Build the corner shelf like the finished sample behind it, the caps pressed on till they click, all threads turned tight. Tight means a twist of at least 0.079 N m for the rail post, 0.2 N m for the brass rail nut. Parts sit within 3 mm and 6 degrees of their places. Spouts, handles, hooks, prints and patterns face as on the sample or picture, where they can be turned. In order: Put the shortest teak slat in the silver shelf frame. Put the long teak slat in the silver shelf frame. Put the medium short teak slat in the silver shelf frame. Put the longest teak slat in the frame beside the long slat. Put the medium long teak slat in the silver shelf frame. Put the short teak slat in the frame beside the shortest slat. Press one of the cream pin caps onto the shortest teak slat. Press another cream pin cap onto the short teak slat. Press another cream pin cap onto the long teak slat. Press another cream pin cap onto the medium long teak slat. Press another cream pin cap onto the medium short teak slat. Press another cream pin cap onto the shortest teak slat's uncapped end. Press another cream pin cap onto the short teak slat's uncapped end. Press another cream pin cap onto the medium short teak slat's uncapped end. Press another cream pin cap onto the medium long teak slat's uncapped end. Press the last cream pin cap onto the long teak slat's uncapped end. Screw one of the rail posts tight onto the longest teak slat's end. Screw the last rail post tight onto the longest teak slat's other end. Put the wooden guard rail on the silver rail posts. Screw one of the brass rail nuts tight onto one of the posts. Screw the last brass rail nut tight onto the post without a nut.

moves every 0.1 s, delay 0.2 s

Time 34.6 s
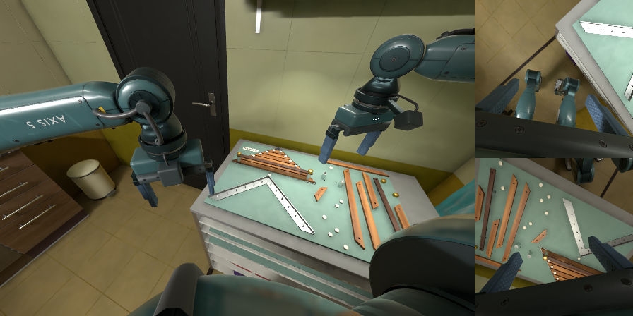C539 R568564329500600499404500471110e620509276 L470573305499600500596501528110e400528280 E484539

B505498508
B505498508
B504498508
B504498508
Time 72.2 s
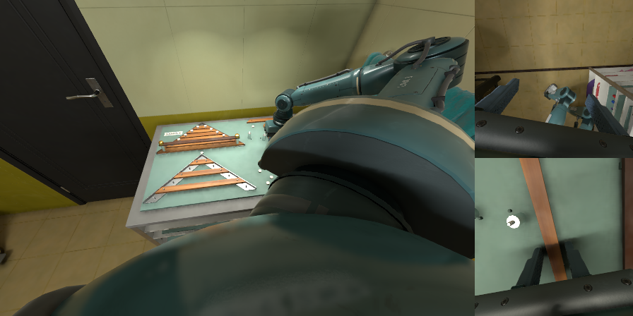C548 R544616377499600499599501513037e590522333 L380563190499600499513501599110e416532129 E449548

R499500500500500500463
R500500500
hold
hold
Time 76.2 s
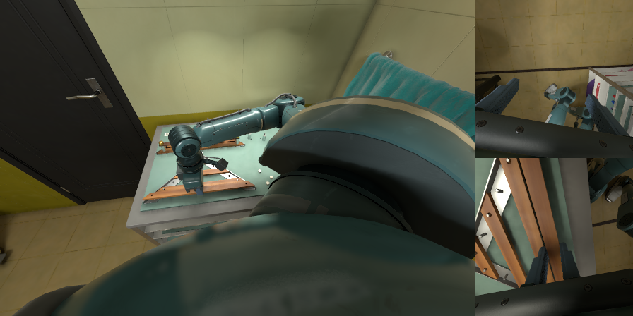C548 R472612322501600500515500401020e539559354 L380564190499600499513501599110e416532129 E449548

hold
R500502500
R500503500
R500503500
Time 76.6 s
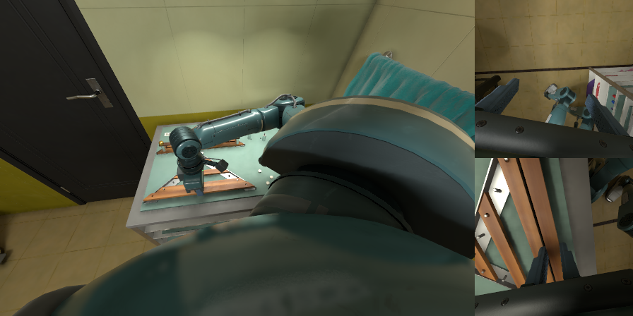C548 R472613322501600500515500401020e539559354 L380564190499600499513501599110e416532129 E449548

R500502500
hold
hold
hold
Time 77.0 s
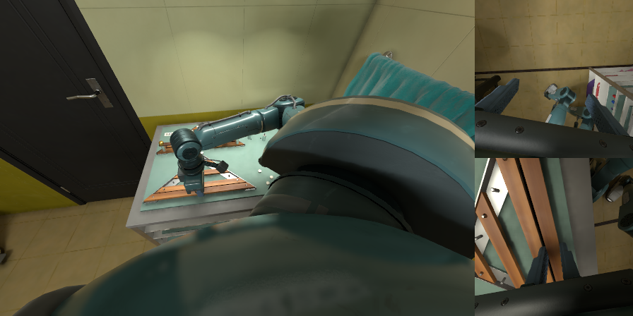C548 R472614322501600500515500401020e539559354 L380564190499600499513501599110e416532129 E449548

R500500500500500500510
R500500500500500500506
hold
hold
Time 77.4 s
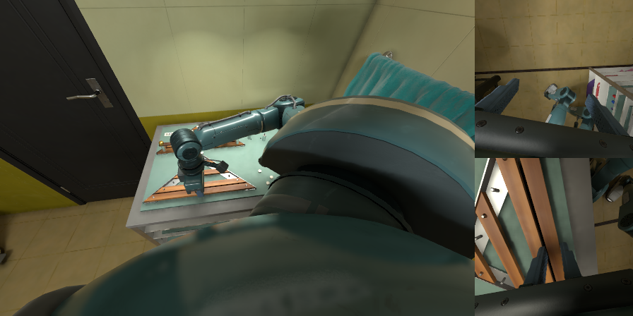C548 R472614322501600500515500401030e539559354 L380564190499600499513501599110e416532129 E449548

hold
hold
R500492500
R501482501500500500537
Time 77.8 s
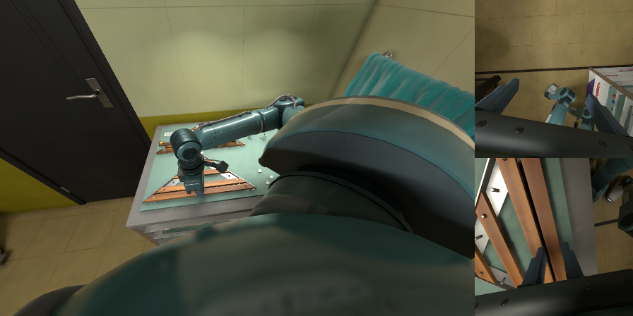C548 R472614322501600500515500401026e539559354 L380564190499600499513501599110e416532129 E449548

R505470507
R510464516
R518472529
R526485539
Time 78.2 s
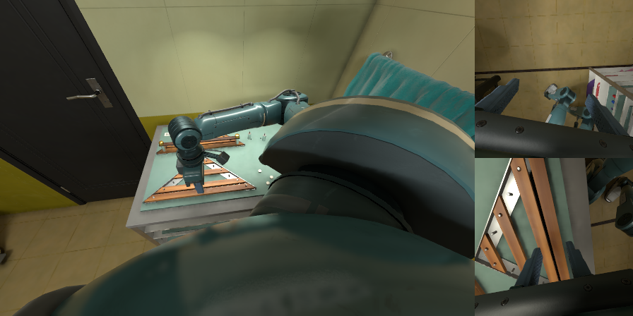C548 R474602326500600500515500401049e542554355 L380564190499600499513501599110e416532129 E449548

R529494544
R530499545
R530501545
R530500546
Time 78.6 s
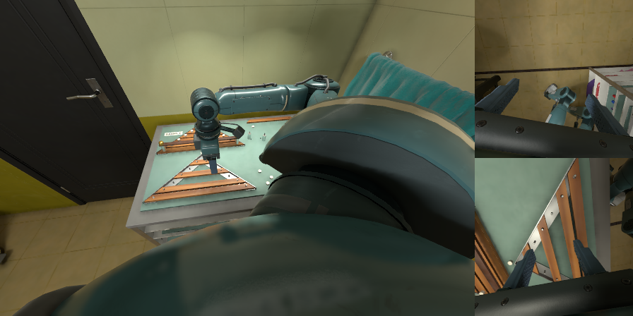C548 R486598344500600499515499401063e560545353 L380564190499600499513501599110e416532129 E449548

R530500546
R529500545
R529500545
R529500545
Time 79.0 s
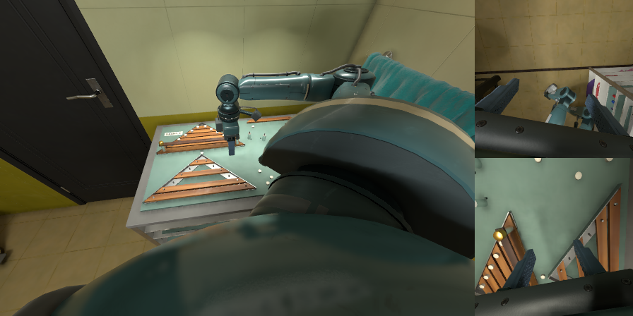C548 R499598364499600499514499401063e572538348 L380564190499600499513501599110e416532129 E449548

R529500546
R530500545501501499500
R530500545
R529500545
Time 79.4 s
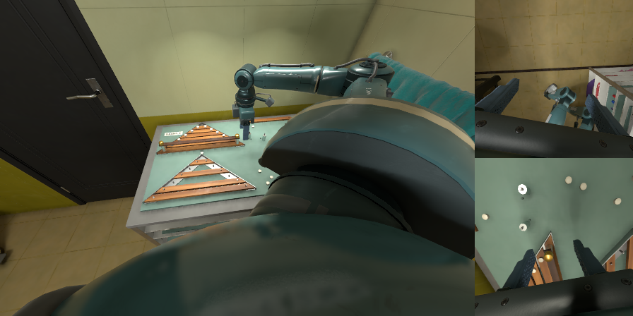C548 R513598384499600499514499401063e576535346 L380564190499600499513501599110e416532129 E449548

R529500545500500500500
R529501545
R529502545
R528505544e481508510
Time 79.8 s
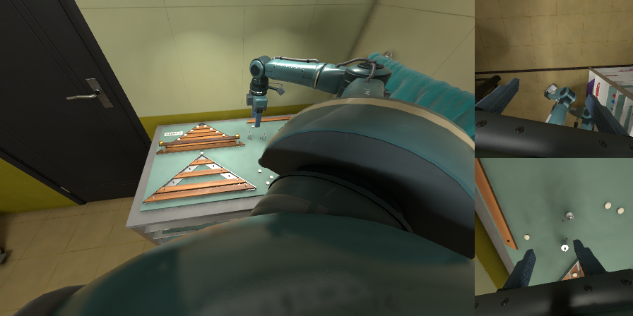C548 R526597404499600499514499401063e574537348 L380564190499600499513501599110e416532129 E449548

R523514537
R517522529
R510523516
R503517506
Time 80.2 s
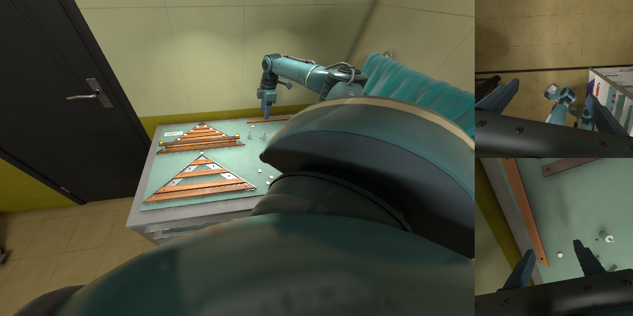C548 R537603421498600499513500401063e564541352 L380564190499600499513501599110e416532129 E449548

R499509502
hold
hold
hold
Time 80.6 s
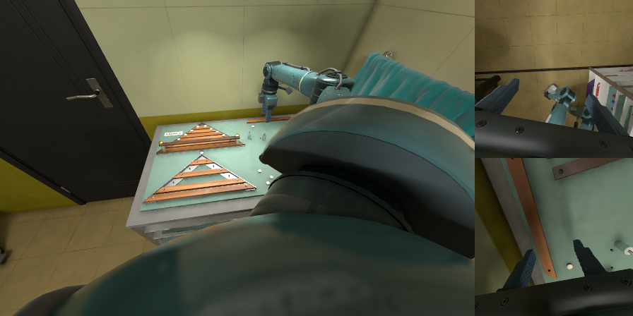C548 R537608423498600500514500401063e562543353 L380564190499600499513501599110e416532129 E449548

R506500501
R512501504
R519504507
R522508508
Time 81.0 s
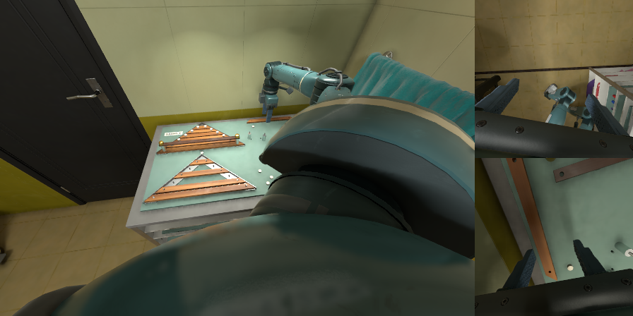C548 R540608424499600500513500401063e562543352 L380564190499600499513501599110e416532129 E449548

R516513505
R507516502
R502514501
R500509501
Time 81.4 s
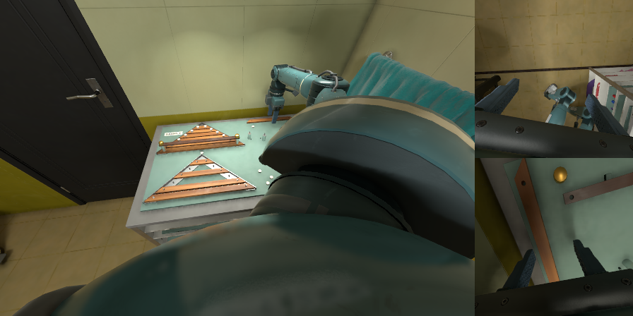C548 R547613426498600500514500401063e560546353 L380564190499600499513501599110e416532129 E449548

hold
hold
R500500500500500500460
R500500500500500500460
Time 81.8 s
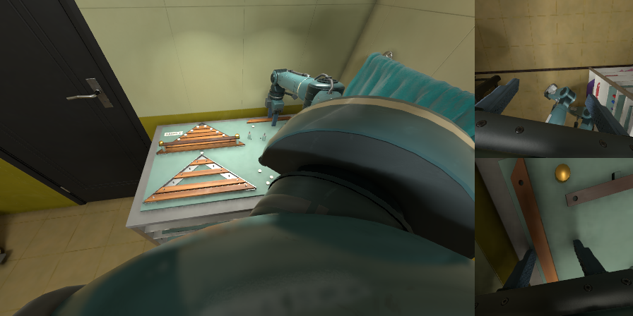C548 R547615426498600500514501401063e559547353 L380564190499600499513501599110e416532129 E449548

R500500500500500500460
R500500500500500500460
R501500500500500500460
R500500499500500500466
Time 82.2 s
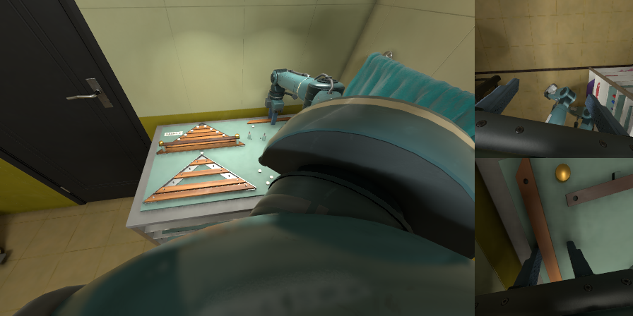C548 R547615426498600501514501401034e559547353 L380564190499600499513501599110e416532129 E449548

hold
R500500500
hold
hold
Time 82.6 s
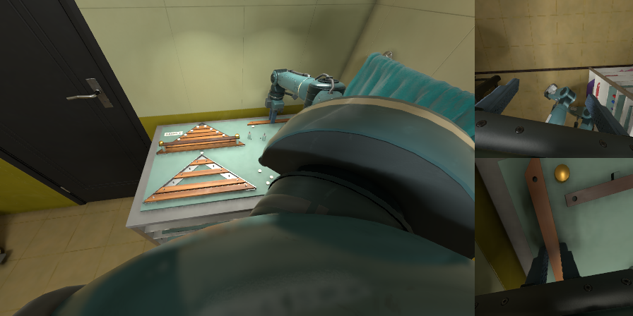C548 R547615426498600501514501401020e559547353 L380564190499600499513501599110e416532129 E449548

R500493500
R500483500
R499468499
R496458496
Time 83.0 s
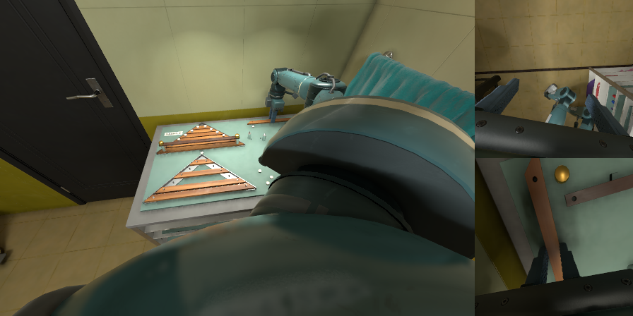C548 R547612426498600500514501401020e560545353 L380564190499600499513501599110e416532129 E449548

R488460486
R478469474
R471482465
R467493461
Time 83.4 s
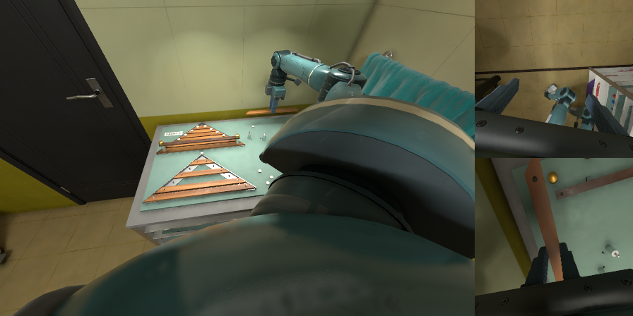C548 R541595420499600501514501401020e569538350 L380564190499600499513501599110e416532129 E449548

R465499459
R465501459
R465502459
R465502460
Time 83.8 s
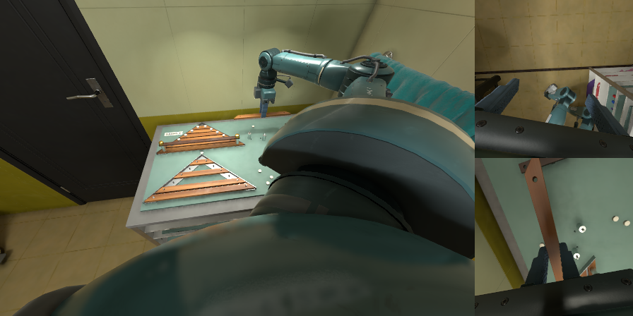C548 R527593402499600500514500401020e576534346 L380564190499600499513501599110e416532129 E449548

R466501460
R465500459
R466500460
R466501461
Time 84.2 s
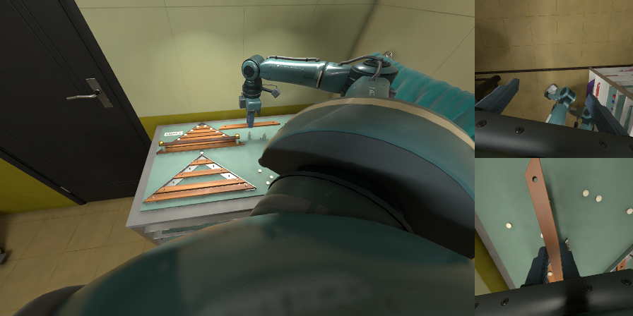C548 R512594384500600500514500401020e576535346 L380564190499600499513501599110e416532129 E449548

R465501460e485508509
R466500460e480508510
R466499461e476509511
R466501460499499500500e473513511
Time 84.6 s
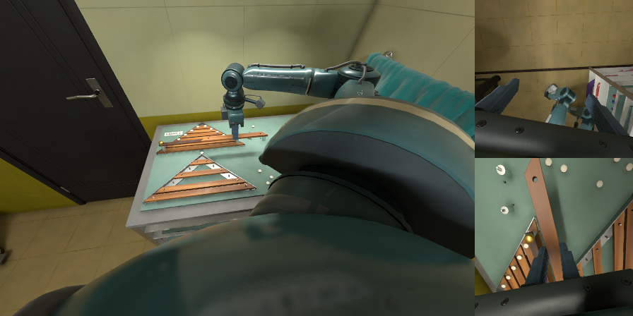C548 R496594366500600500514500401020e569539350 L380564190499600499513501599110e416532129 E449548

R466501460
R467502460
R467508462
R469516464
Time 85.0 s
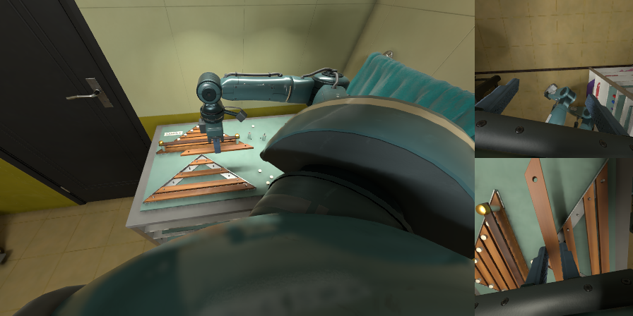C548 R482595349501600499515499401020e555545355 L380563190499600499513501599110e416532129 E449548

R476525472
R484529481
R492525490
R497517497
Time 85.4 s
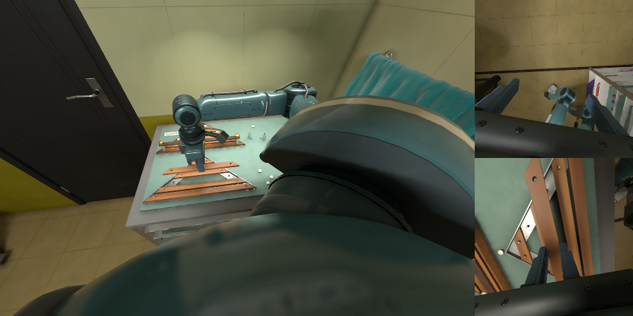C548 R471605336501600499515499401020e542553355 L380563190499600499513501599110e416532129 E449548

R500508500
hold
hold
hold
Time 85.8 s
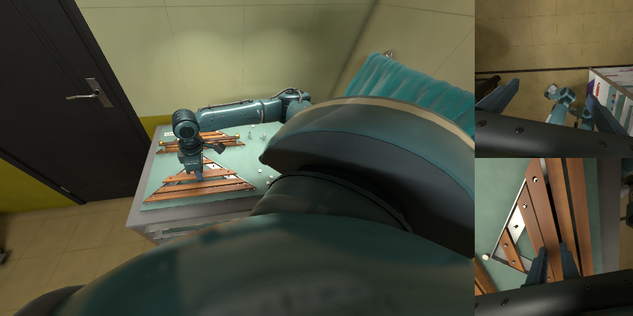C548 R470609336501600499515499401020e542555355 L380563190499600499513501599110e416532129 E449548

R500503500
R500506500
R500508500
R500507500
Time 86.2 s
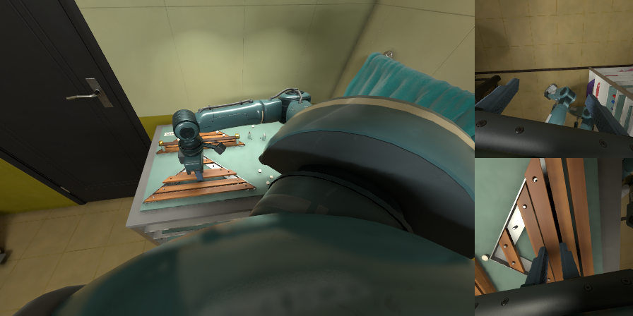C548 R470611336501600499515499401020e542556355 L380563190499600499513501599110e416532129 E449548

R500504500
hold
hold
R500501500
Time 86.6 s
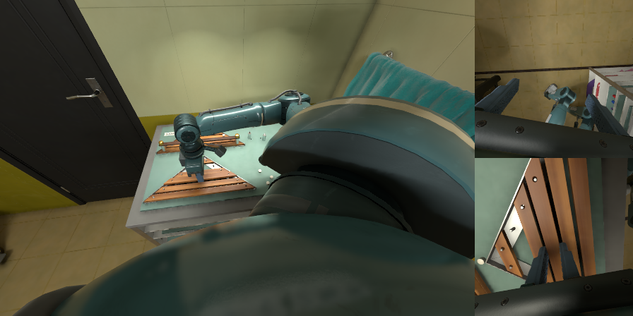C548 R470613336501600499515499401020e542556354 L380563190499600499513501599110e416532129 E449548

R500502500
R500502500
R500502500
hold
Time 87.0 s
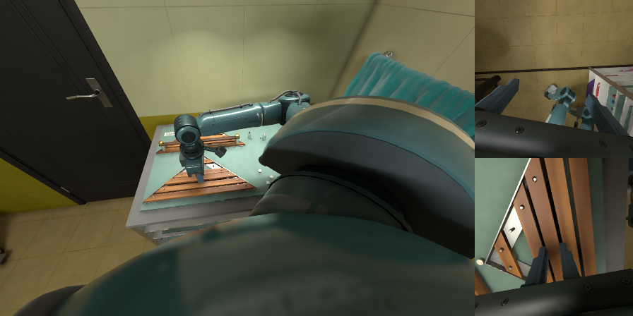C548 R470613336501600499515499401020e542556354 L380563190499600499513501599110e416532129 E449548

hold
hold
R500500500500500500510
R500500500500500500506
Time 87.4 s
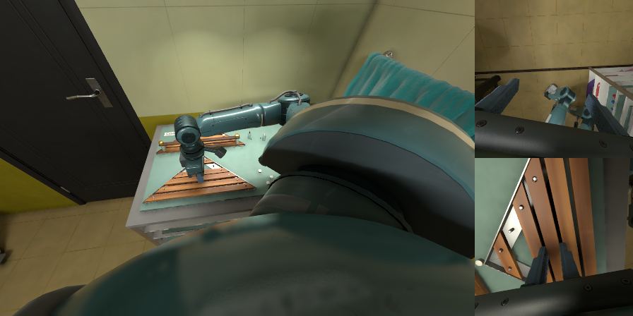C548 R470614336501600499515499401020e542557354 L380563190499600499513501599110e416532129 E449548

hold
hold
hold
hold
